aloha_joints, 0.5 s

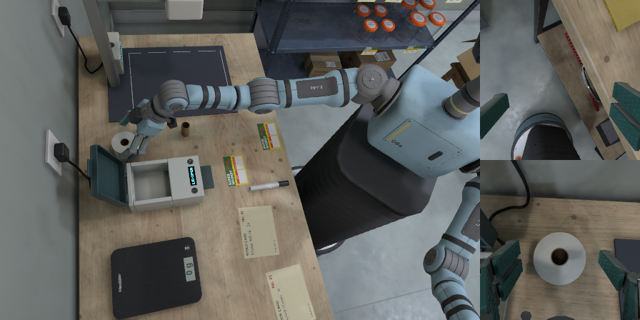R joints 66 49 32 18 -67 0, 506 -690 971, 46 -40 -79, -67 -75 0, 98. L joints 56 4 76 13 -114 -158, 565 206 955, 30 -15 -94, 27 -93 24, 120. Torso joints 304. Camera 755 -302 1800, -43 -10 -90, -54 82 17
[0.982, 0.077, 1.321, 0.233, -1.988, -2.759, 1.00, 1.154, 0.851, 0.552, 0.319, -1.169, 0.006, 0.82, 0.304]

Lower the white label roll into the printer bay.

[0.982, 0.077, 1.320, 0.233, -1.987, -2.759, 1.00, 1.124, 0.847, 0.537, 0.333, -1.121, 0.009, 0.82, 0.304]
